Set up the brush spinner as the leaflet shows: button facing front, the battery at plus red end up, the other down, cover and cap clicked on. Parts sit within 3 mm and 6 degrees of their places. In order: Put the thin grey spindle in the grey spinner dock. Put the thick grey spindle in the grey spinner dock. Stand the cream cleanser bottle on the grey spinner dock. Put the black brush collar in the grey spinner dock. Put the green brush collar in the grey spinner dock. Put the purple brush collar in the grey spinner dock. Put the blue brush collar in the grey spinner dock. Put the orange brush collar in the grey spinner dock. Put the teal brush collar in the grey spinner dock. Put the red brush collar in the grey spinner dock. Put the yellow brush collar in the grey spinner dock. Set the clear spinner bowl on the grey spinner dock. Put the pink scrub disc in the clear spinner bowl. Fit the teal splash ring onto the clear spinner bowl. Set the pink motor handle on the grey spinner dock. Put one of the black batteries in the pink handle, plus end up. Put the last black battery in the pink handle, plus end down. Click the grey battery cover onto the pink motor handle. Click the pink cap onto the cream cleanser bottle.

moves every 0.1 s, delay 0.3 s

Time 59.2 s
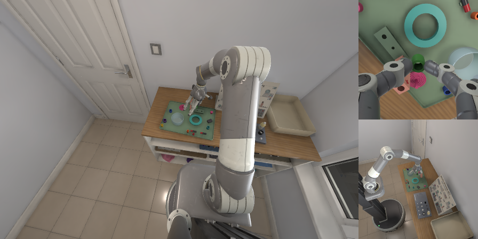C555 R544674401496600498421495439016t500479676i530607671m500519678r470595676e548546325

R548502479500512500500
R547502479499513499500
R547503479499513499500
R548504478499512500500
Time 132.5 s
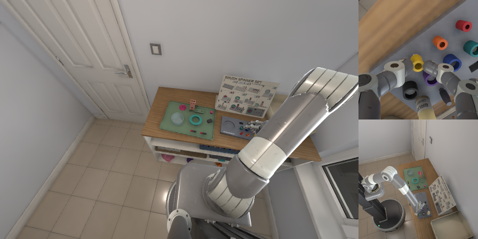C555 R647699353489598515442482579013t500481675i530595676m500517678r470595676e598556313

R500505500
R500504500
hold
hold
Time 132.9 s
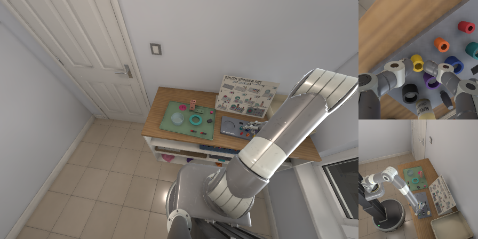C555 R647701353489598515442482579013t500481675i530595676m500517678r470595676e599557314

Rt500507498m500490497
Rt500502499m500497499
Rt500499500m500501500
Rt500498500m500502500
Rt500497500m500503500
Rt500496500m500504500
Rt500496500
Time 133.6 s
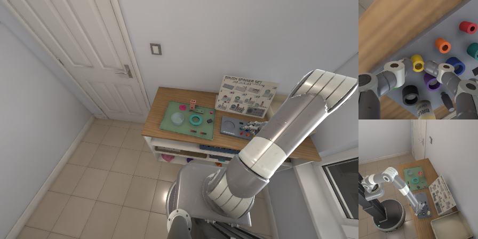C555 R647702353489598515442482579018t500479675i530595676m500520678r470595676e599557314

Ri500511494r500511494
Rt500498500i500517491r500517491
Rt500498500i500517491m500501500r500517491
Ri500515490r500519488
Ri500514490r500514490
Ri500511491r500510492
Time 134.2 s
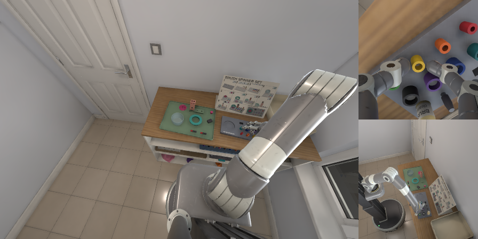C555 R647702353489598515442482579025t500475675i530607670m500523678r470606670e599557314

Ri500507494r500505495
Ri500502498
R500499500r500503497e497501503
R500494500i500503497
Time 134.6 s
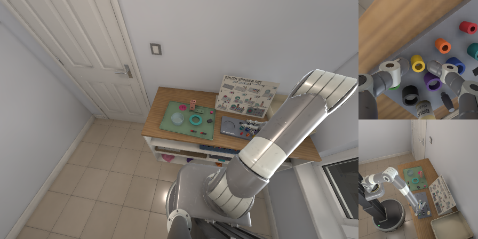C555 R647702353489598515442482579027t500474676i530622659m500524678r470622659e599557314

R499489500t500495500i500505496m500505500
R495485501t500487500m500513500
R488484503t500479500m500521500r500504496
R478485506499500500500t500474500m500526500
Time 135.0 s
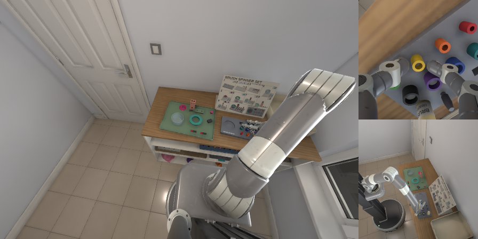C555 R647700353489598515442482579027t500474676i530620661m500524678r470622660e597555314

R468487509t500471500m500528500
R460489511498500499500t500473500m500526500r500503497
R455490512
R451491513499500499500r500503497
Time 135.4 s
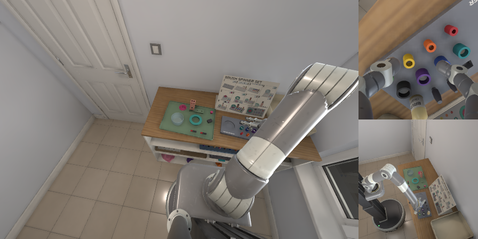C555 R639693355489598514442482579070t500453676i530623659m500546678r470622659e590549313

R451492513499501499500e467487504
R452493513498500500500e467489505
R451495513498500500500e469491503
R451495513r500503497e469492501
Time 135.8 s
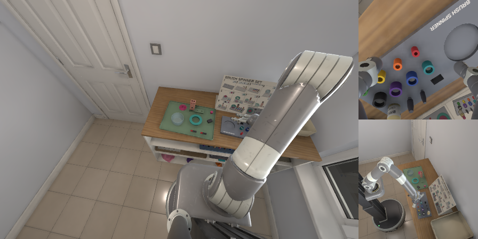C555 R619689361492599513442485580113t500431676i530623658m500567678r470621660e575542314

R451495513499500499500e469494501
R451496513498500499500
R451497513r500503497
R451497513499500500500
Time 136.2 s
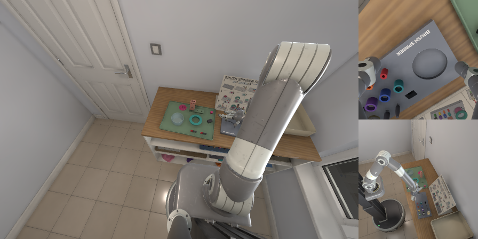C555 R597687366493599511442487581114t500431676i530623658m500568678r470621661e561539315

R451497513499500499500
R451497513498500499500r500503497
R450498514
R451499514499500500500r500503497
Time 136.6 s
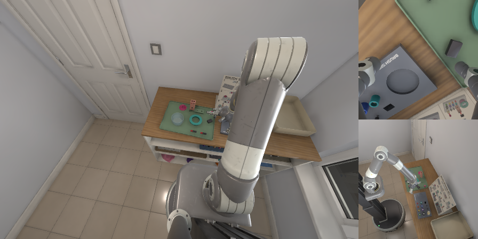C555 R572685373495599508442490581114t500430676i530623658m500568678r470619662e548537315

R452499512499500499500r500507494e469504501
R451499513499500499500e468505501
R450500513e471507502
R451501513499500500500
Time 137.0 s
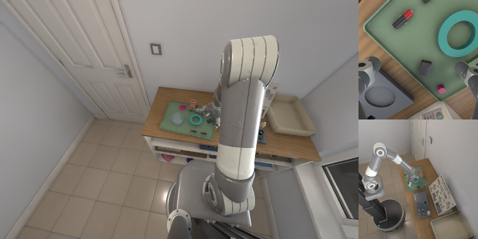C555 R553685378495600506443492582114t500430676i530623658m500568678r470617663e535538315

R451501513498500499500
R451502514
R451503513499500500500
R454504512499500500500
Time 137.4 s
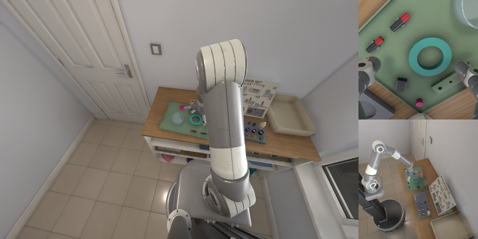C555 R528685384497600504443495582114t500430676i530623658m500568678r470625657e521542316

R458506511
R464507509500500500500
R472508507e481514503
R482509505500500500500e486512504
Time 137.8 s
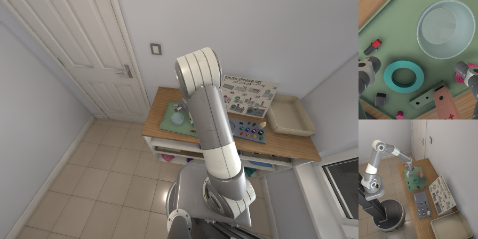C555 R510686389498600502443497582114t500430676i530623658m500568678r470625657e511548318

R490508503
R497505501
hold
hold
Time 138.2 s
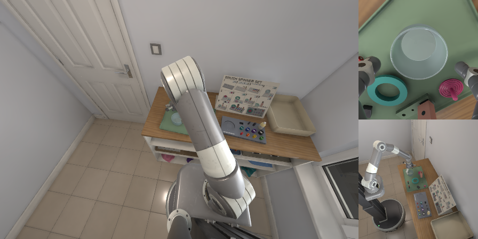C555 R499690392499600501443498582114t500430676i530623658m500568678r470625657e505553319

hold
R500503500
R501506500
R502509499
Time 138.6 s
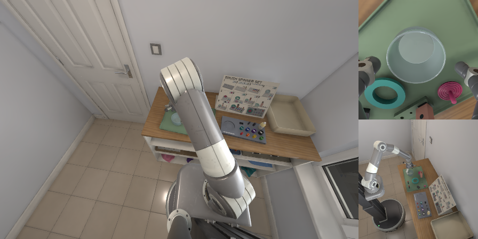C555 R499691392499600502443498582114t500430676i530623658m500568678r470625657e505553320

R502511499
R501511499
R500510500t500504500i500501498m500497500
R500507500t500505500m500496500
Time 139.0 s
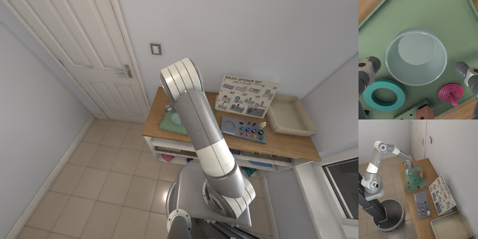C555 R499694391499600502443498582114t500430676i530623658m500568678r470625657e504555321

R500504500
R500502500m500496500
Rt500502500m500496500
Rm500496500
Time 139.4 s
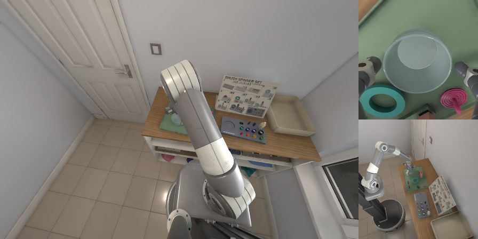C555 R499698391499600502443498582109t500433676i530620661m500565678r470625657e504557323

Rt500503500m500496500
Rt500503500m500496500
Rt500504500m500496500
Rm500495500
R500499500t500503500m500500499
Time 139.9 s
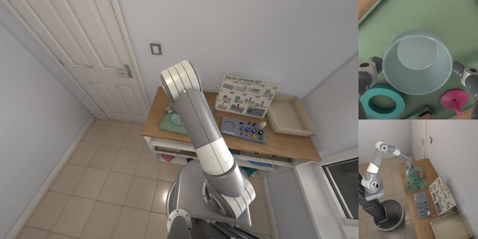C555 R499698391499600502443498582098t500437676i530619662m500559678r470625657e504557323

R500494500t500501500i500505496m500496500r500499500
R502488500t500505500i500502498m500490500r500496503
R509482499t500508501i500497502m500485500r500492507
R517478498i500493506r500492506
R528477497t500511500i500493505m500485499r500493505
R538478496i500496503r500494504
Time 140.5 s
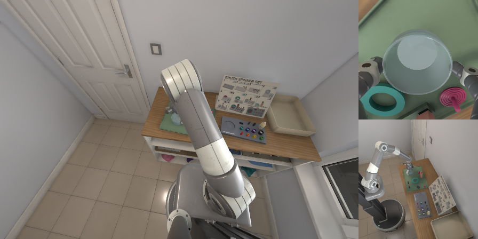C555 R500695391499600502443498582096t500438676i530620661m500557678r470619662e506554321

R545482495i500496502r500492505
R548486495499499500500i500495503r500492505e521488496
R549489495r500492505
R549490495i500494504r500494503
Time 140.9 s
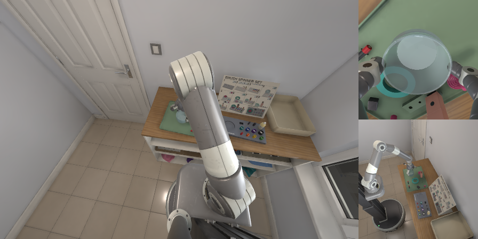C555 R514685390498600502443497582094t500439676i530611668m500556678r470611668e515546318

R551492494
R551494494i500495503r500497501
R551496495i500499500r500496502
R550497495r500495502
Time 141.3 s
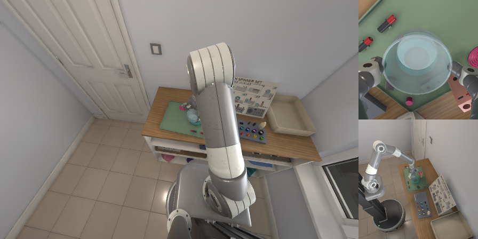C555 R536680388498600502442498581094t500439676i530605672m500556678r470602673e526542317

R551498495i500499500r500495502
R551499495500499499500i500497502e521501505
R550501495i500495502e521503506
R550503495e523504507
